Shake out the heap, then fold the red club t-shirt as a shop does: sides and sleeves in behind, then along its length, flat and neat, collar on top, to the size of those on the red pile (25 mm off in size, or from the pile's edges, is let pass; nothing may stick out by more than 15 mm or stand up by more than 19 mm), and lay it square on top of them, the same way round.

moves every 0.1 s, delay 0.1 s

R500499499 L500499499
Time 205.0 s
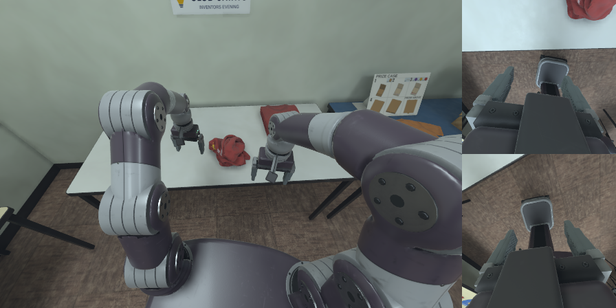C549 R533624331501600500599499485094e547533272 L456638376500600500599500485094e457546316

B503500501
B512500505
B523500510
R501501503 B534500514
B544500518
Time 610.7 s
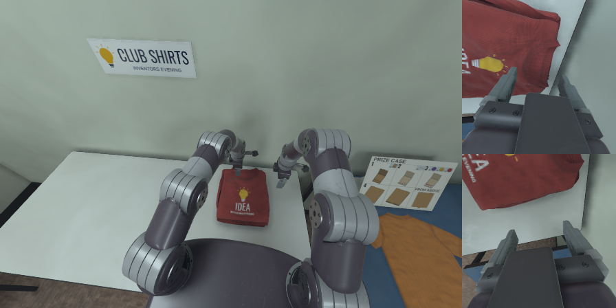C549 R562688371500600508510492599090e557575323 L512696395507598518510482598089e488591339

R502496495 L512477477497500500504
R501497496 L510482481
R500498496499500500500 L508485485
R500498497 L504491491499500500500
L501497496
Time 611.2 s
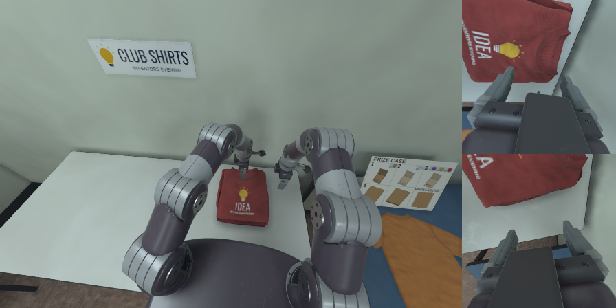C549 R563687369500600507510493599090e557574323 L517687387507599515510484598093e491581334

hold
hold
R498500488 L499499488498500500500
R497500477499500499500 L499499476496500500500
R497498474 L499498471496500501500
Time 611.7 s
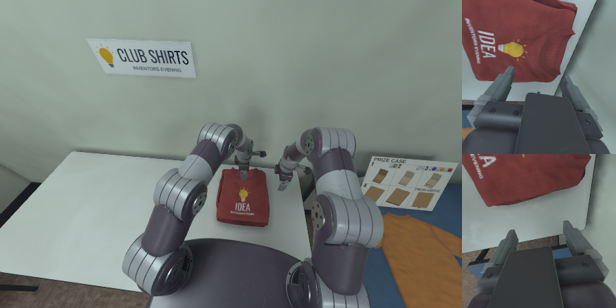C549 R563687364501600506510494599090e557572321 L517687381507599512510488599093e491579332

R497498474498500500500 L498498472496500502500
R497499475 L498499473496500502500
R497500477498500500500 L498499475496500502500
R498500486 L498499485
hold
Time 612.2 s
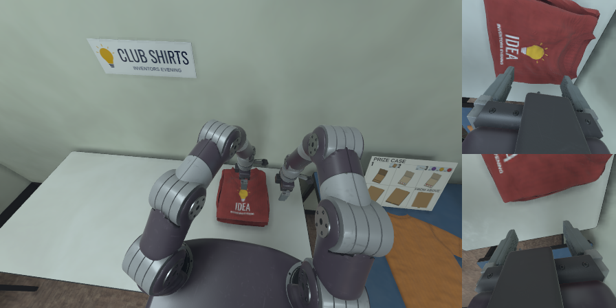C549 R561687353501600504510496599090e556568318 L516687369504600506510494599093e493575329

hold
hold
R495500503500500500494 L492501501499500499500
R489502506500500500484 L484502502499500498495
R484504509 L477504503499500497500
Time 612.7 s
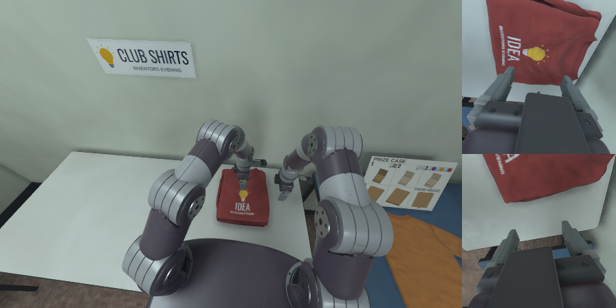C549 R559688355501600503510496599074e555569319 L513687370505600505510495599088e490575330

R481505512501500501488 L473505504498501497496
R479507515 L470508505497501496500
R478510517501500501488 L469510506497500496496
R477511518 L469512506498500496500
R476512519501500501492 L470514505498500496500
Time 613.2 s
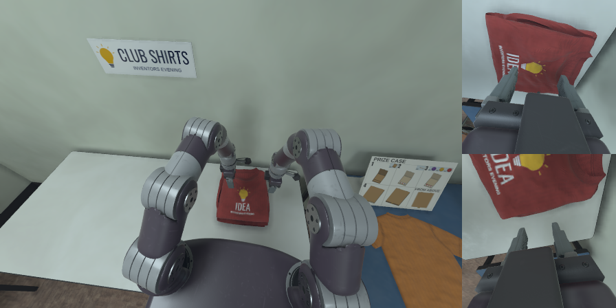C549 R548693363500600504510496599050e548576324 L497693373512599500511499599080e479578336

R477513520500500500500 L471516505498500495500
R477515521499501500492 L471518505499500494494
R476517523499500500500 L472521505499500494500
R477518523499500500493 L474522505500500494500
R479519522499500501500 L477525503500500493500
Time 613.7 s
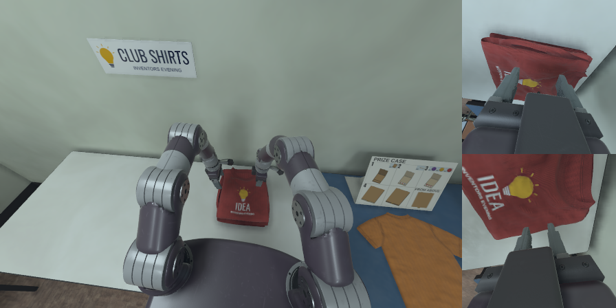C549 R536702376500600502511498599027e541591330 L482704376523597497511501599074e465588341

R481520520499500501497 L480527502500500494497
R485522516 L486529501500500495500
R487523512500500500500 L491532500500500496500
R490525510 L494534500500500497500
R493527507 L496532500500499497500
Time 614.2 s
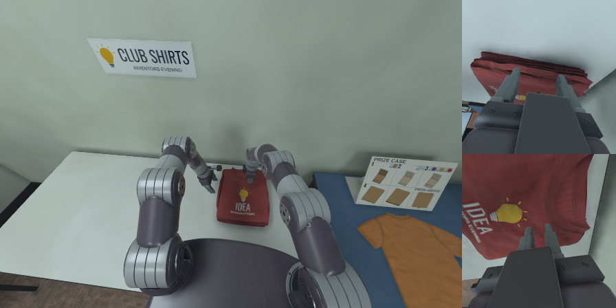C549 R527715385500600499511501599024e536611333 L475721377533594496511501599071e456607345

R496527504 L499524499
R498525502 L502514499501500500500
R500522500 L503507498
R501518499 L503503498
R501510499 L502501498
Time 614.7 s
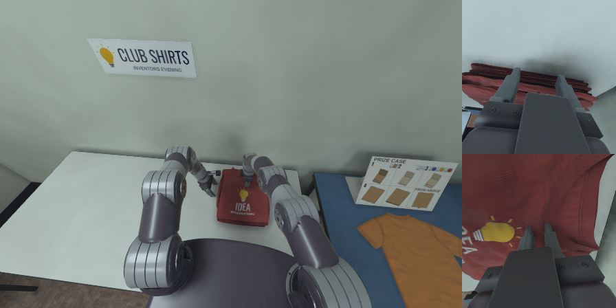C549 R526728386500600500511500599024e535628332 L475730377534594496511500599071e456615345

R501503499 L501500499
hold
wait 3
L501499499
L502498499
hold
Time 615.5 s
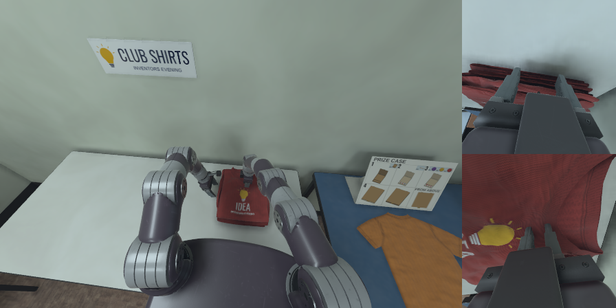C549 R526729387500600500511500599024e536630332 L475730377534594496511500599071e456615345

hold
hold
L502500498
L504500498
L506499498
L507498498
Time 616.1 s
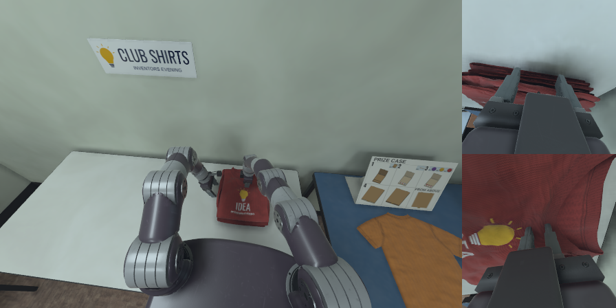C549 R526729387500600500511500599024e536630332 L476730377534594496511500599071e457615345

L508499498
L508499498
L509499498
L509499498
L508499498
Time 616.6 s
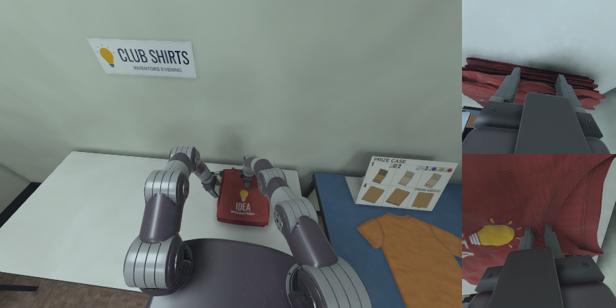C549 R526729387500600500511500599024e536630332 L481730376534594496510500599071e460615345

L507499498
L506499498
L505499498
L503499499
hold
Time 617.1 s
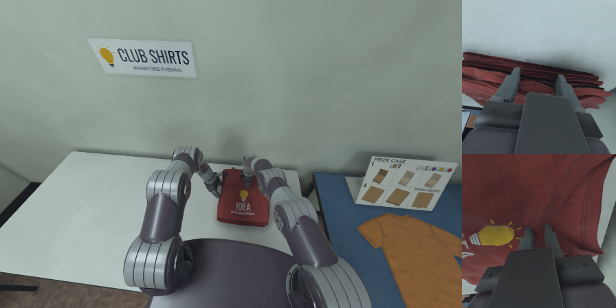C549 R526729387500600500511500599024e536630332 L484730376534594496511500599071e462615345

hold
hold
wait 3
L496499499
L490498500
L488498500
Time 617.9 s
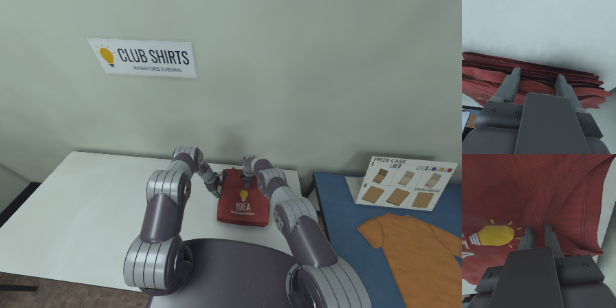C549 R526729387500600500511500599024e535630332 L482730376534594496510500599071e460615345

L489498501
L488498501
L489498500
L494498500501499501500
hold
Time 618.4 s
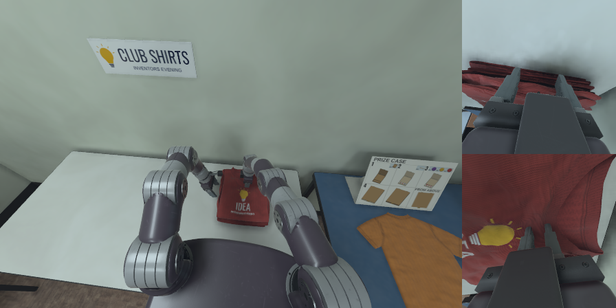C549 R526729387500600500511500599024e536630332 L476730377534594496510500599071e457614345

L501499499500500500500
hold
hold
hold
L500499494
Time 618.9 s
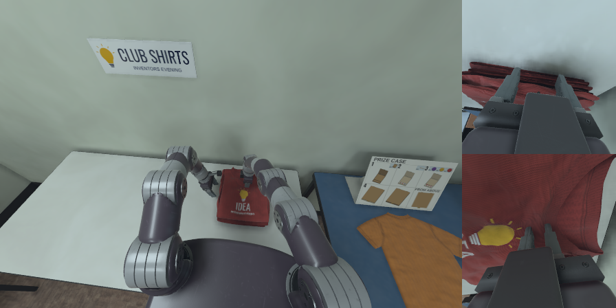C549 R526729387500600500511500599024e536630332 L476730377534594497510500600071e457614345

L499499490
L499499488
L499499486500500500504
L499499485
L499499485500500500504
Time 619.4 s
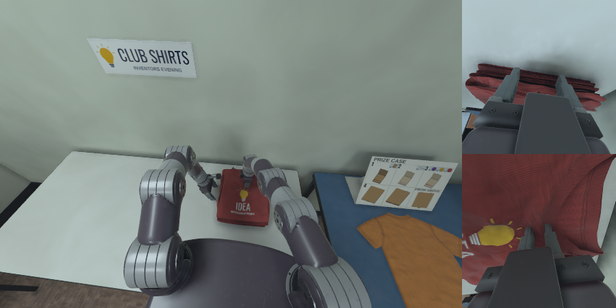C549 R526729387500600500511500599024e536630332 L475730371534594497510500600075e456612343

L499499489
L500499492
L502500495
L505500497
L510499498
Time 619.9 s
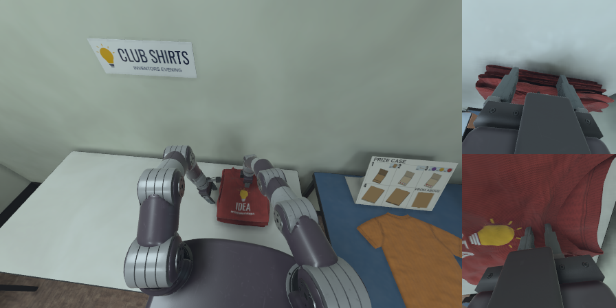C549 R526729387500600500511500599024e536630332 L476730367534594497510500600076e456611342

L513499498
L513499497
L513499497
L513499498
L511499498
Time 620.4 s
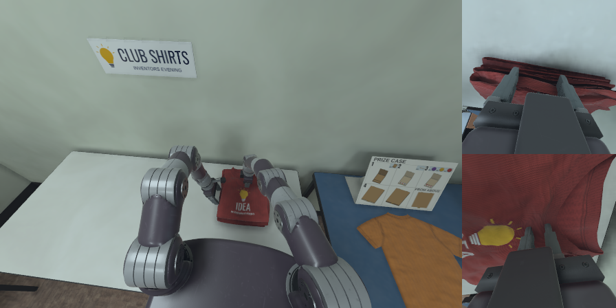C549 R526729387500600500511500599024e536630332 L482730367534594497510500600076e462611342

L506499498500501500500
hold
hold
hold
L497499499
L493499500
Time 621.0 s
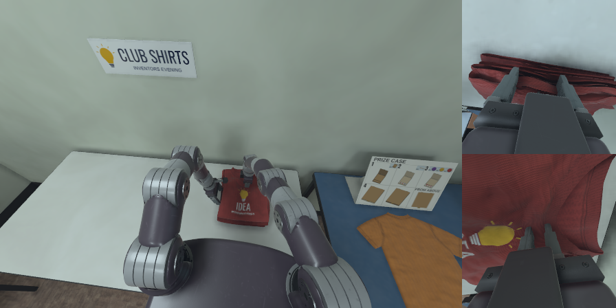C549 R526729387500600500511500599024e536630332 L484730366534594496511500599076e462611342

L489499500
L488500500
L487500501
L488499501500499500497
L491499501
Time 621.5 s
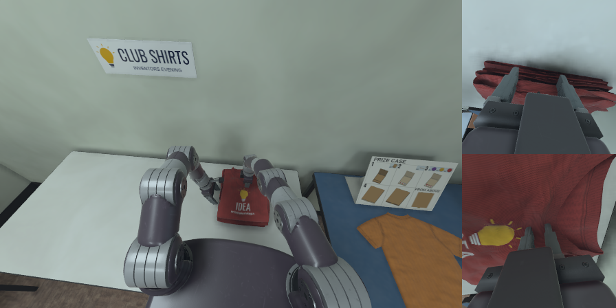C549 R526729387500600500511500599024e536630332 L477730367534594496511500599074e457611342

L494499501500500500494
L497499504
L499499509500500500494
L500499513
L500499515500500501495
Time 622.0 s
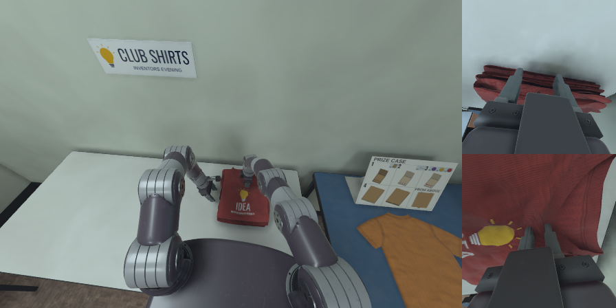C549 R526729387500600500511500599024e536630332 L475730371535594496510500599061e456613344

L501498516
L502499517501500500493
L502499515
L502499515500500500494
L503499516
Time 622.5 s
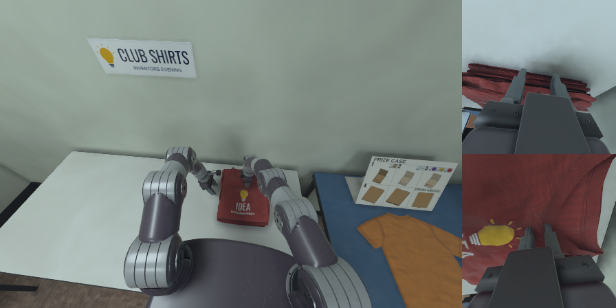C549 R526729387500600500511500599024e536630332 L475730380534594496510500599043e456617346

L504499516501500500494
L504498516
L504498514500500500493
L503499510
L503499507
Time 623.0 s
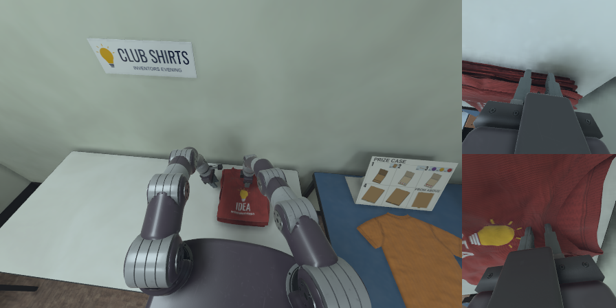C549 R526729387500600500511500599024e536630332 L476730388534594496510501599030e457622346

L505499503
L507499499
L510499497
L513499498
L514499498
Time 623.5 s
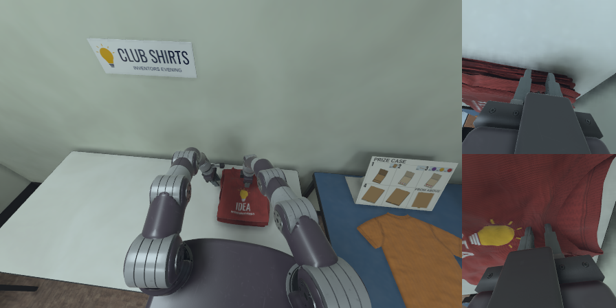C549 R526729387500600500511500599024e536630332 L480730390534594496510500599030e460623346

L514499497
L513499497
L510499498
L506499498
hold
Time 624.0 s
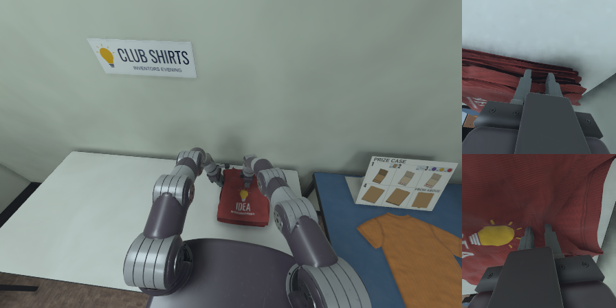C549 R526729387500600500511500599024e536630332 L486730389534594496510500599030e464623346

hold
hold
hold
L495499500
L488499501
L485498501
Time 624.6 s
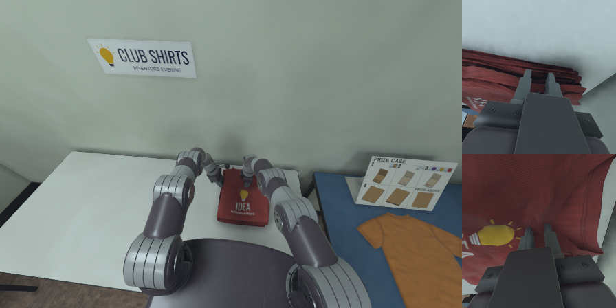C549 R526729387500600500511500599024e535630332 L484730389534594496510500599031e462623346

L484497500501500500507
L486497500
L489497498500500500519
L492497492
L493496485500500501514
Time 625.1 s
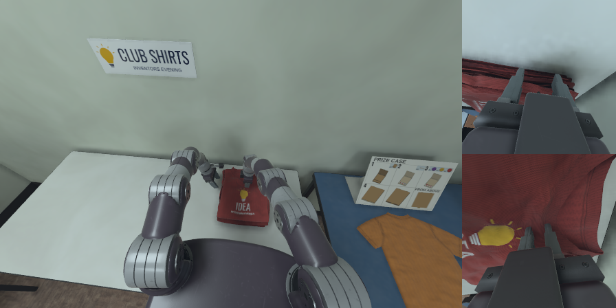C549 R526729387500600500511500599024e536630331 L477729388534594497510500599057e458621346

L494496481
L496496480500500500510
L498497480
L499497483
L499498490
